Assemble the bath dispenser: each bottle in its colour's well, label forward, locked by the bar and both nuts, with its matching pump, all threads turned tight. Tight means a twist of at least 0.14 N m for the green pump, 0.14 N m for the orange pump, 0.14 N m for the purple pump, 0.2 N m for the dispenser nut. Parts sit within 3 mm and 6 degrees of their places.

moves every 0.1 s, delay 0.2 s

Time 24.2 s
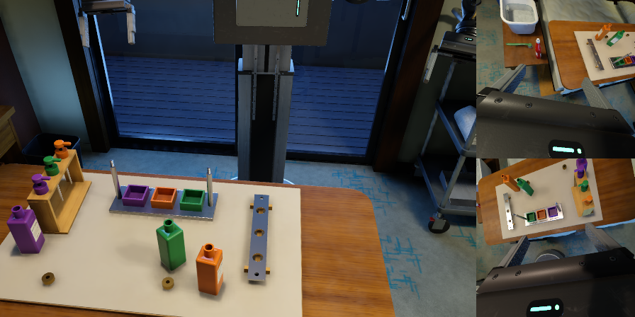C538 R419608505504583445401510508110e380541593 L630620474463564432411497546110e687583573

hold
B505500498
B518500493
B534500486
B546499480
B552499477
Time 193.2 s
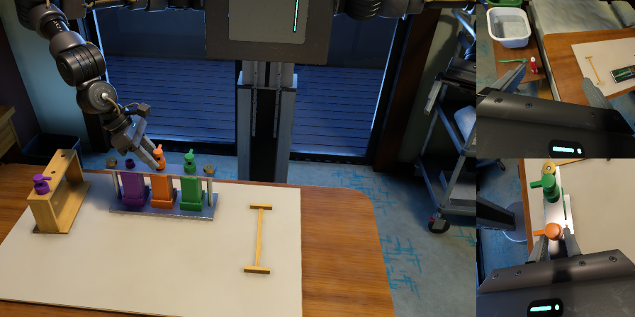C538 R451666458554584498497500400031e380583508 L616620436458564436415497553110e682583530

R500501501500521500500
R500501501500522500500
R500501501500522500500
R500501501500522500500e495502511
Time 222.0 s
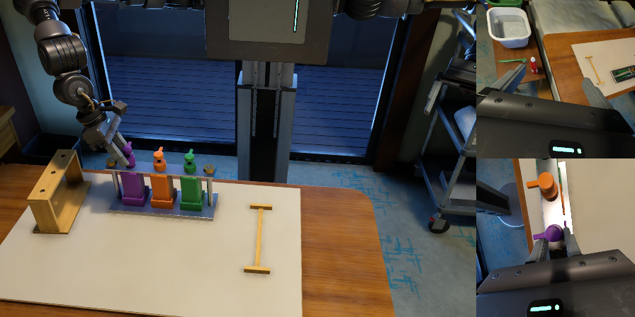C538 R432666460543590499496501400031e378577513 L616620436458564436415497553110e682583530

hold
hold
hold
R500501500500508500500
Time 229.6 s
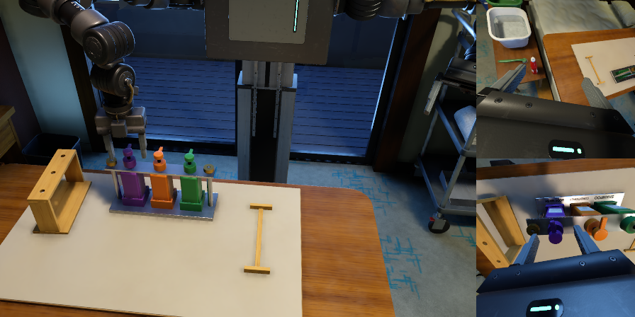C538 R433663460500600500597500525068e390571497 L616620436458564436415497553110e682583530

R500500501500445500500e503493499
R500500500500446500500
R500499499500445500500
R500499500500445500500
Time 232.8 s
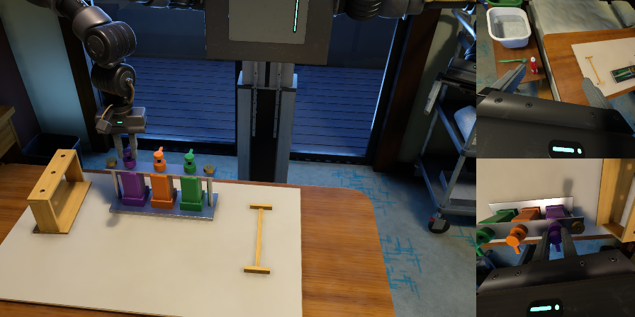C538 R433662460499600500400499498022e393565496 L616620436458564436415497553110e682584530

R500500500499555500500
R500500500499555500500e496505502
R500500500499555500500
R500500500499556500500
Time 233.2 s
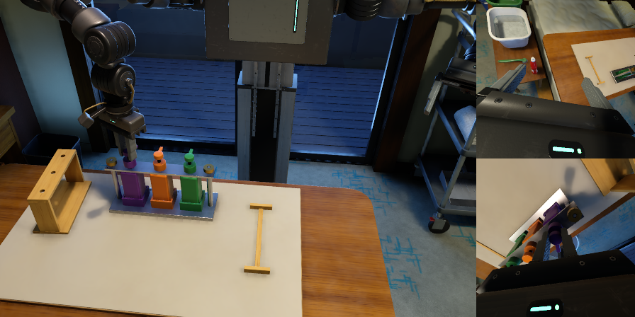C538 R433662460499600500429499570022e392568497 L616620436458564436415497553110e682584530

R500500500499555500500e497503502
R500500499499554500500
R500500499499555500500
R500500499499555500500e498504501
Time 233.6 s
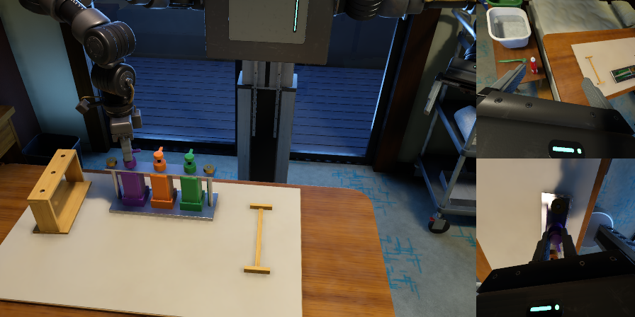C538 R433662460499600500497500600022e391570497 L616620436458564436415497553110e682583530

R500500499499555500500
R500500499499555500500e501496500
R500500500499555500500e502493500
R500500500499555500500
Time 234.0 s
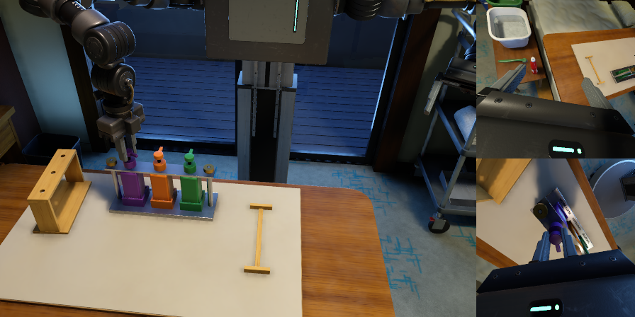C538 R433662460500600501558500581022e391571497 L616620436458564436415497553110e682583530

R500500500499555500500
R499500499500556500500
R499500500500551500518e501502499
R499500500500534501500
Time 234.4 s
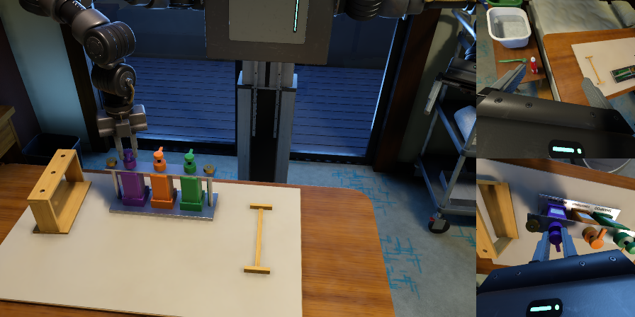C538 R433663460500600500600500510022e390571497 L616620436458564436415497553110e682583530

R500500500
R500500500500503500500
R500500500500496500528
R500500500500477500500
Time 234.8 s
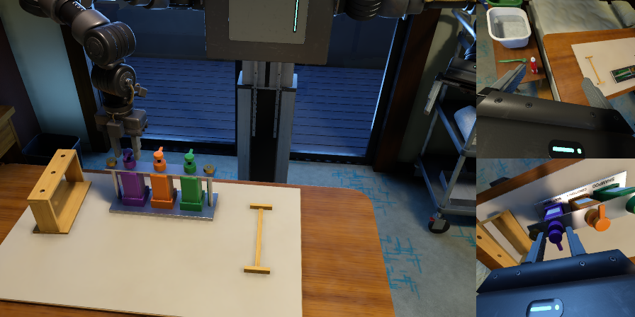C538 R433663460499600500598501480040e391571497 L616620436458564436415497553110e682583530

R500500500500455500500
R500500500500442500500e501495500
R500500500500440500500
R500500501500440500500
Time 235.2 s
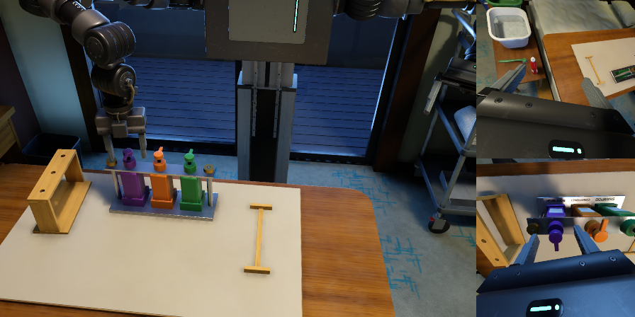C538 R433663460499600500598501519068e391571497 L616620436458564436415497553110e682583530

R500500501500439500500e502494500
R500500500500439500500
R500500500500439500500
R500500500501439500500e503493499
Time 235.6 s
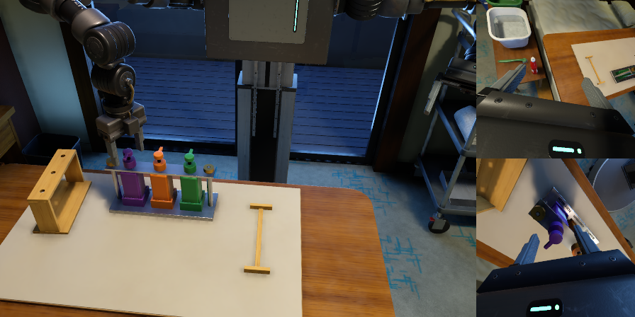C538 R433663460500600500543501590068e391568497 L616620436458564436415497553110e682583530

R500500500500439500500
R500499500500438500500
R500500500500439500500
R500500500500440500500e503493499
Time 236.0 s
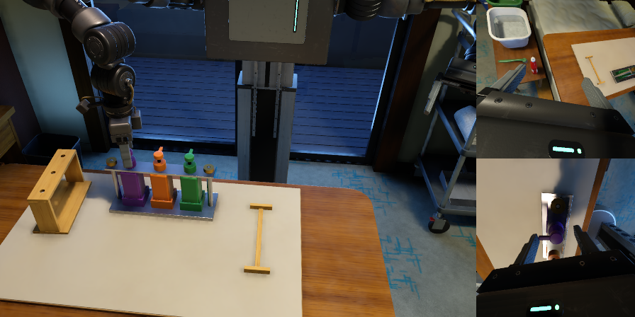C538 R433663460500600500462500592068e392566497 L616620436458564436415497553110e682583530

R500500500500440500482
R500499500500440500500e498502501
R500500501500443500500
R499501501500462500500
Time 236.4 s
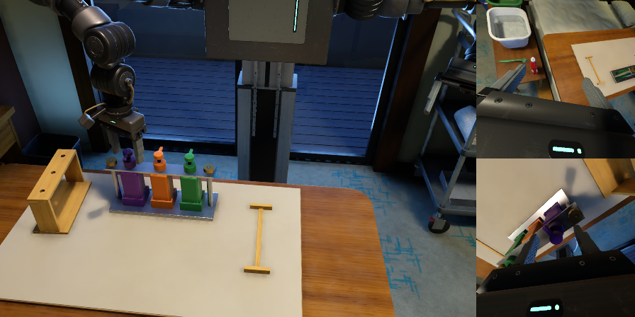C538 R433662460500600500406500534066e393565497 L616620436458564436415497553110e682583530

R499500500
R500500500500497500500
R500499500500500500466
R500500500
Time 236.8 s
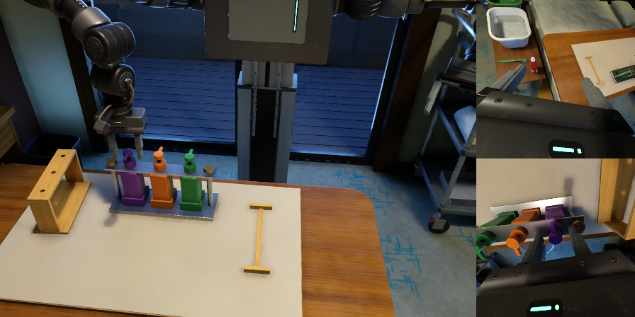C538 R433663460500600500400500501050e392565497 L616620436458564436415497553110e682583530

hold
hold
hold
R500500500500500500492
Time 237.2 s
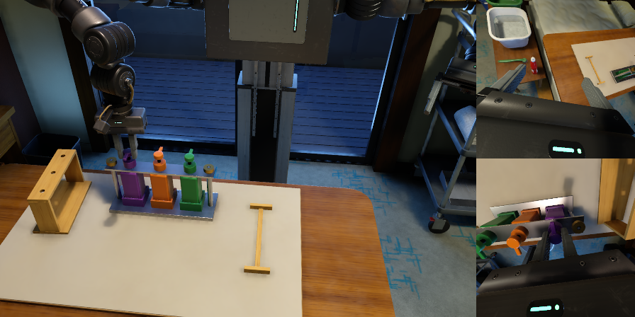C538 R433663460500600500400500501022e392565497 L616620436458564436415497553110e682583530

hold
hold
R500500500500523500500
R500500500500546500500
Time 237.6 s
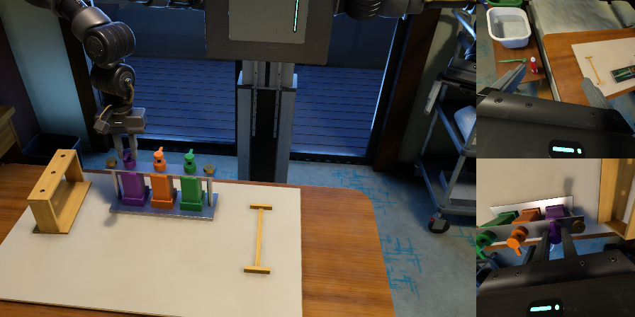C538 R433663460500600500400500501022e392565497 L616620436458564436415497553110e682583530

R500500500500560500500e499505500
R500501500501561500500
R500500500500561500500
R500500500500561500500
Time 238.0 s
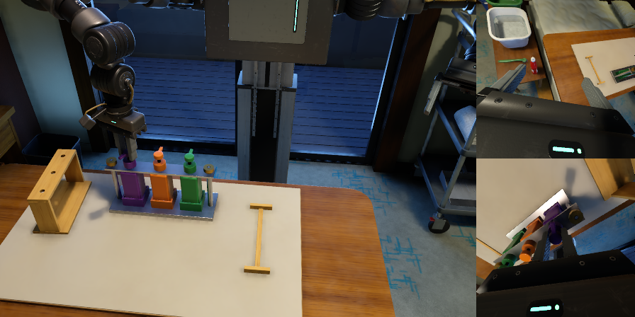C538 R433663460500600500424500566022e392567497 L616620436458564436415497553110e682584530

R500501500500561500500e499503500
R500501500500560500500
R500500500500561500500
R500501500500561500500
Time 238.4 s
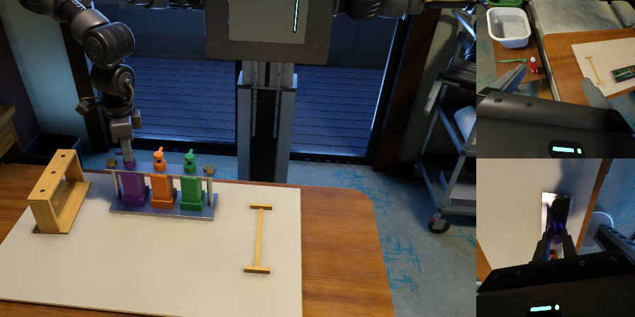C538 R433663460500600500498500600022e391569497 L616620436458564436415497553110e682583530

R500501500500561499500e497505502
R500501500500562499500
R500501500500561500500e501496500
R500501500500559500500
